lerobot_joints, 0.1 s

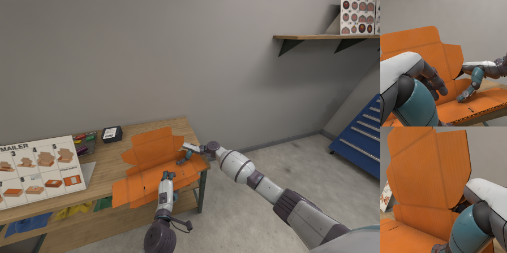R joints 39 33 -36 79 122 -47 -45, 691 -68 877, -13 81 -57, 74 46 48, 50, tips 22 24 153, 30 94 155, 6 94 154. L joints 2 18 -38 124 -51 -38 74, 515 -35 901, 67 -33 -67, -73 -11 -68, 56, tips 20 -14 152, 30 -90 155, 6 -90 154. Torso joints 539. Base. Head -15 37. Camera 148 -22 1532, 77 -21 -60, -26 -97 0
{"right_j1.pos": 39.4, "right_j2.pos": 32.9, "right_j3.pos": -35.8, "right_j4.pos": 79.0, "right_j5.pos": 122.1, "right_j6.pos": -47.3, "right_j7.pos": -45.0, "right_grip.pos": 42, "right_thumb_x.pos": 21.6, "right_thumb_y.pos": 24.1, "right_thumb_z.pos": 152.9, "right_index_x.pos": 29.8, "right_index_y.pos": 93.8, "right_index_z.pos": 154.7, "right_middle_x.pos": 6.0, "right_middle_y.pos": 94.4, "right_middle_z.pos": 154.3, "left_j1.pos": 2.0, "left_j2.pos": 18.1, "left_j3.pos": -38.2, "left_j4.pos": 124.2, "left_j5.pos": -51.1, "left_j6.pos": -37.8, "left_j7.pos": 74.3, "left_grip.pos": 47, "left_thumb_x.pos": 19.9, "left_thumb_y.pos": -13.9, "left_thumb_z.pos": 152.2, "left_index_x.pos": 29.6, "left_index_y.pos": -89.7, "left_index_z.pos": 154.7, "left_middle_x.pos": 5.5, "left_middle_y.pos": -90.0, "left_middle_z.pos": 154.4, "t1.pos": 539.1, "forward.pos": 0.0, "left.pos": 0.0, "turn_left.pos": 0.0, "pan.pos": -15.1, "tilt.pos": 36.9}

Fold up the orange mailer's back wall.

{"right_j1.pos": 39.3, "right_j2.pos": 32.6, "right_j3.pos": -35.8, "right_j4.pos": 78.4, "right_j5.pos": 121.4, "right_j6.pos": -47.4, "right_j7.pos": -47.0, "right_grip.pos": 56, "right_thumb_x.pos": -2.1, "right_thumb_y.pos": 7.1, "right_thumb_z.pos": 149.8, "right_index_x.pos": 30.4, "right_index_y.pos": 91.8, "right_index_z.pos": 153.8, "right_middle_x.pos": 6.0, "right_middle_y.pos": 93.9, "right_middle_z.pos": 154.4, "left_j1.pos": 10.5, "left_j2.pos": 19.9, "left_j3.pos": -39.6, "left_j4.pos": 126.8, "left_j5.pos": -28.7, "left_j6.pos": -52.4, "left_j7.pos": 64.4, "left_grip.pos": 49, "left_thumb_x.pos": 22.7, "left_thumb_y.pos": -15.9, "left_thumb_z.pos": 151.3, "left_index_x.pos": 29.6, "left_index_y.pos": -94.3, "left_index_z.pos": 154.7, "left_middle_x.pos": 5.5, "left_middle_y.pos": -94.0, "left_middle_z.pos": 154.4, "t1.pos": 538.9, "forward.pos": -0.1, "left.pos": -0.2, "turn_left.pos": 0.0, "pan.pos": -15.0, "tilt.pos": 36.9}
